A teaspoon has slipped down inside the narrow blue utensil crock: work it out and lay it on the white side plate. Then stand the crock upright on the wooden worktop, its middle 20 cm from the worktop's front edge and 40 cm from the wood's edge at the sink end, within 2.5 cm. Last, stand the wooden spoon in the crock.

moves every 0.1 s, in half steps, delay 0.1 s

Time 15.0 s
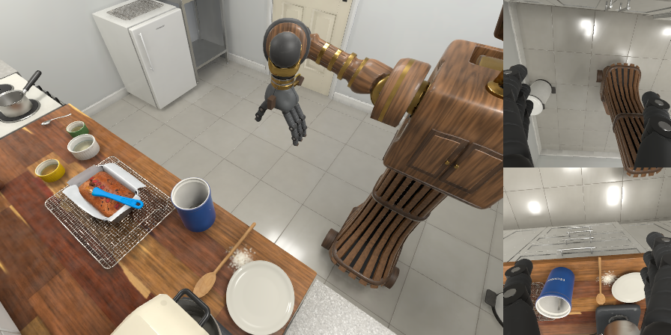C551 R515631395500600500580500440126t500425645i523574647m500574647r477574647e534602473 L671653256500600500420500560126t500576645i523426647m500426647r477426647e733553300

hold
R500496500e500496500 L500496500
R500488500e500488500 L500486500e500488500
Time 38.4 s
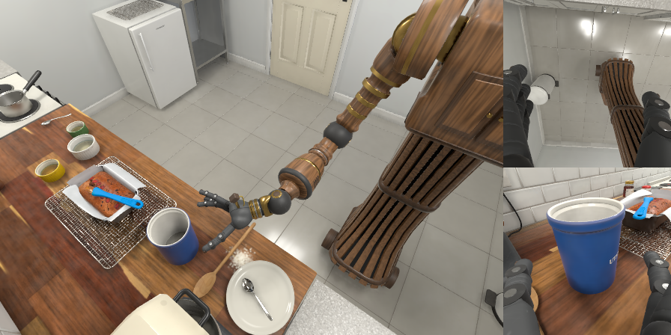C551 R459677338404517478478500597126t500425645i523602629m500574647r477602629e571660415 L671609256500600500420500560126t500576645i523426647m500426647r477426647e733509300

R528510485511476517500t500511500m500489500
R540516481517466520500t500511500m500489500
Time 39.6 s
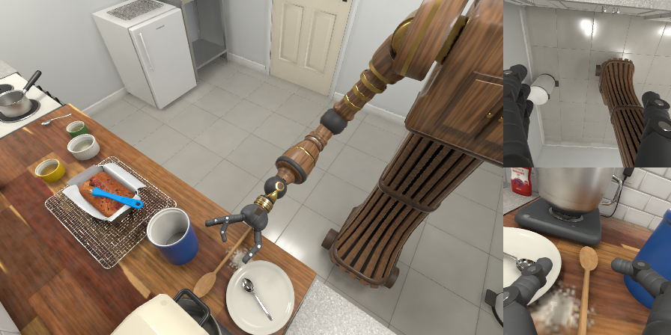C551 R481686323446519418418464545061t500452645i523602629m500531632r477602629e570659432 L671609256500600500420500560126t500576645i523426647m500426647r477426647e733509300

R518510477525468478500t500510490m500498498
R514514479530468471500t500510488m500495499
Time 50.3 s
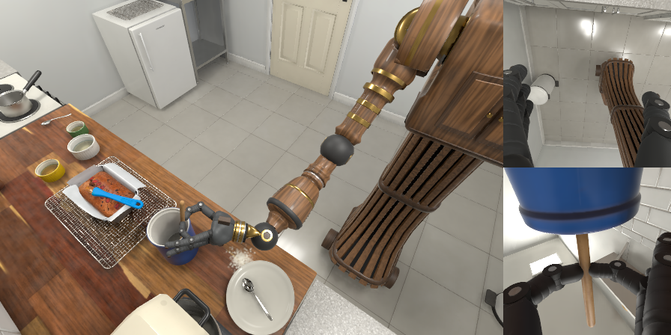C551 R446656331403480511488500401004t500487628i523584643m500509630r477579645e561646384 L671609256500600500420500560126t500576645i523426647m500426647r477426647e733509300

R504500500t500498500m500502500
R507500501t500497499i500502499m500503499
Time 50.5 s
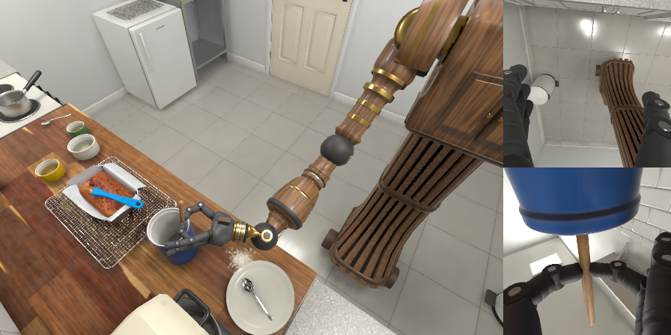C551 R447657331403480511488500401007t500486628i523583644m500510631r477579645e561646384 L671609256500600500420500560126t500576645i523426647m500426647r477426647e733509300

R512498501t500496500m500503499
R522496500t500488500i500509494m500513500r500511494
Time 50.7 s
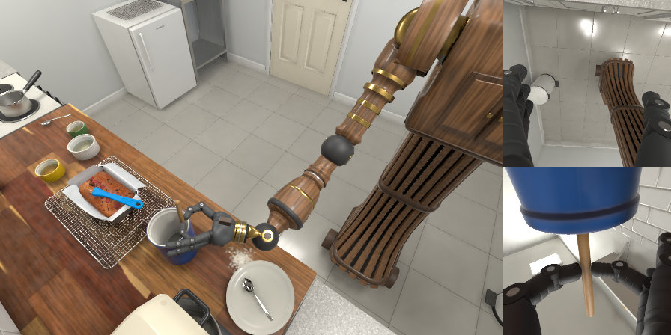C551 R448656331403480511488500401010t500484628i523585643m500512630r477579645e562647384 L671609256500600500420500560126t500576645i523426647m500426647r477426647e733509300

R534492496t500482502i500511492m500520501r500514492
R546486494t500481508i500508494m500523508r500514492
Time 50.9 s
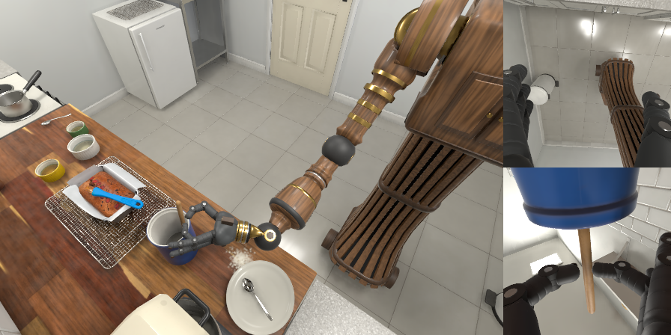C551 R450656330403480511488500401021t500479628i523588640m500518630r477584642e565649386 L671609256500600500420500560126t500576645i523426647m500426647r477426647e733509300

R556484496t500486507i500510492m500516508r500511492
R561478495i500510492r500508494
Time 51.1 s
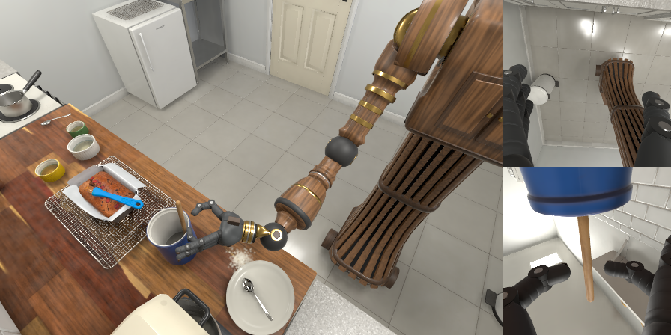C551 R456654330403480511489500401047t500468632i523591639m500533635r477594637e569653387 L671609256500600500420500560126t500576645i523426647m500426647r477426647e732509300

R561472495499502503500i500509493
R562464493i500507494
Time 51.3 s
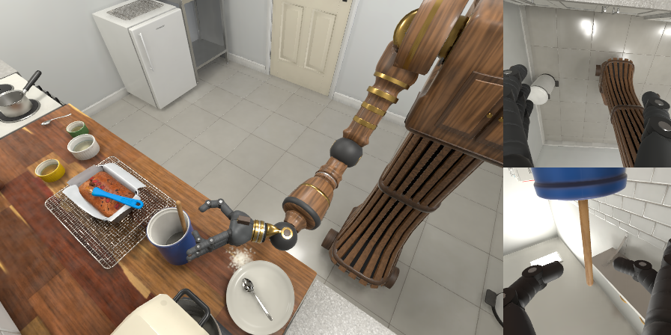C551 R463652329403480511489500401057t500463635i523596635m500537638r477596635e574655389 L671609256500600500420500560126t500576645i523426647m500426647r477426647e732509300

R562460493r500504496
R554462495i500503497r500504496
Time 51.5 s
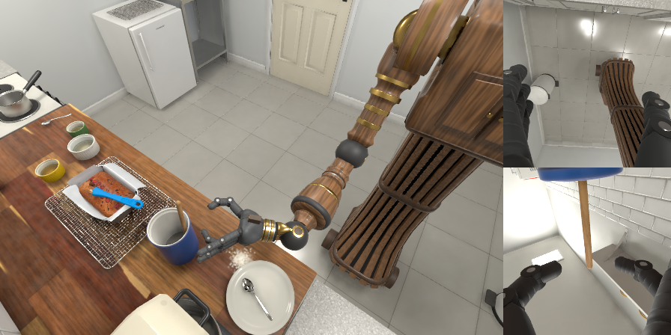C551 R469648328403479512488500401058t500462636i523600632m500538638r477599633e580657389 L671609256500600500420500560126t500576645i523426647m500426647r477426647e732509300

R541470497t500499501i500503497
R521482498i500504497r500502498
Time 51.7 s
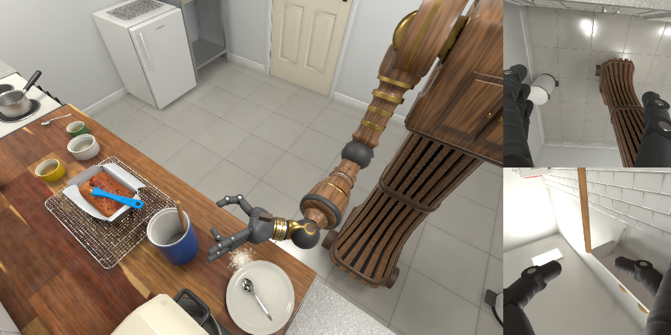C551 R475644327403479512488500401058t500462636i523600632m500538638r477599633e584659389 L671609256500600500420500560126t500576645i523426647m500426647r477426647e732509300

hold
Ri500503498
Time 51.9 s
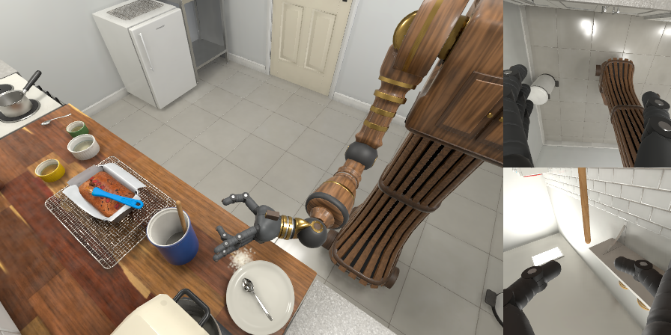C551 R477643327403479512488500401059t500461637i523602630m500538638r477598634e584659389 L671609256500600500420500560126t500576645i523426647m500426647r477426647e733509300

R498500501r500505495
hold
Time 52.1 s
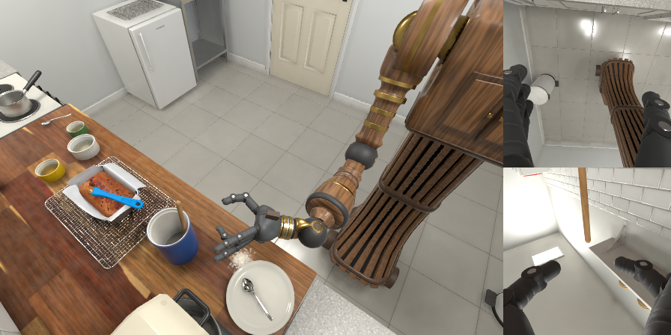C551 R476643327403479512488500401059t500461637i523603629m500538638r477597634e584659389 L671609256500600500420500560126t500576645i523426647m500426647r477426647e733509300

hold
hold
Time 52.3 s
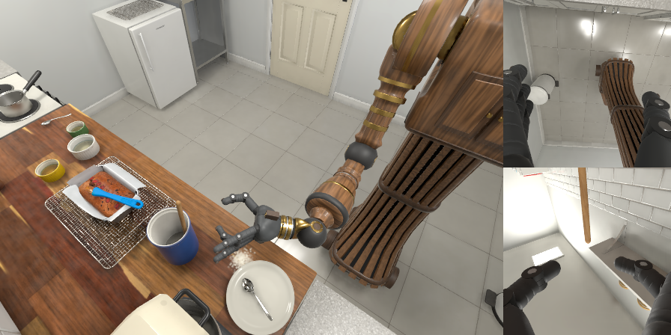C551 R476643327403479512488499401059t500461637i523602630m500538638r477598633e584659389 L671609256500600500420500560126t500576645i523426647m500426647r477426647e733509300

hold
hold
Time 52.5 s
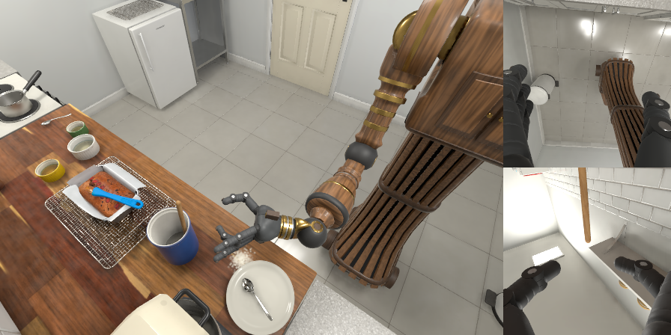C551 R477643327403479512488499401059t500461637i523602630m500538638r477598633e584659389 L671609256500600500420500560126t500576645i523426647m500426647r477426647e733509300

hold
hold
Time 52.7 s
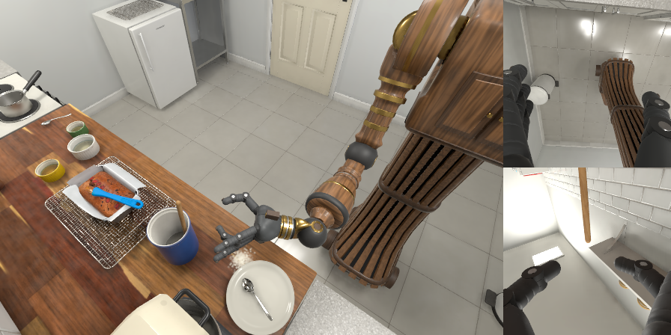C551 R476643327403479512488500401059t500461637i523602630m500538638r477598633e584659389 L671609256500600500420500560126t500576645i523426647m500426647r477426647e733509300

hold
hold
